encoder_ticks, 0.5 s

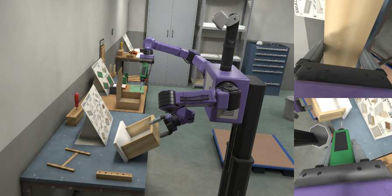R joints 117 74 77 93 86 109 -88, 501 -352 398, 8 44 -90, 96 -27 -5, 46. L joints 87 7 52 123 -26 124 -1, 403 6 149, 87 0 -50, -50 0 -87, 90. Torso joints 826. Base. Camera 435 1530 878, 2 -94 -33, -100 -4 7
3384,2895,2928,3104,3024,3292,1051,46,3038,2130,2644,3448,1749,3463,2037,90,826,0,0,2048

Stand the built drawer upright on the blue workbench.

3530,2770,2873,3060,2804,3521,1046,36,2932,1883,2391,3205,1517,3701,2097,79,825,0,0,2048
